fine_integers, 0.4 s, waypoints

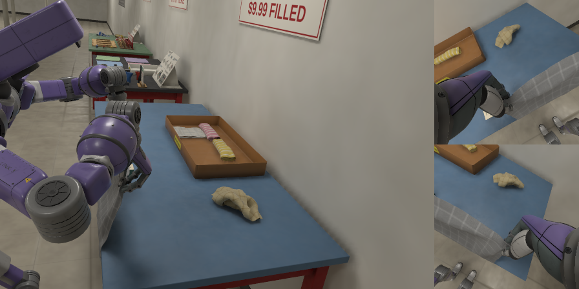R 413 -144 207, -44 15 -89, 90 3 -44, 0, tips 14 41 125, 21 51 126, 4 50 125, -12 47 121. L 413 182 207, -44 -15 -89, -90 3 44, 0, tips 16 -40 124, 22 -54 126, 4 -55 124, -13 -50 121. Base. Camera 328 -1007 694, 34 86 -37, 94 -32 12
41264,-14373,20750,-19085,-19073,2913,0,1365,4113,12467,2114,5087,12576,407,5007,12525,-1233,4682,12149,41296,18193,20724,19066,-19021,-2872,0,1611,-3992,12366,2171,-5408,12551,442,-5509,12430,-1264,-5023,12138,0,0,0

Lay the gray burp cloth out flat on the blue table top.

54418,-13861,10991,-19802,-20219,1907,0,1736,6085,11656,1960,3712,11991,452,4542,12292,-1234,4678,12150,54445,18611,11060,19824,-20166,-1841,0,1644,-5423,11832,2061,-4459,12192,422,-5176,12302,-1264,-5054,12140,2,15,0
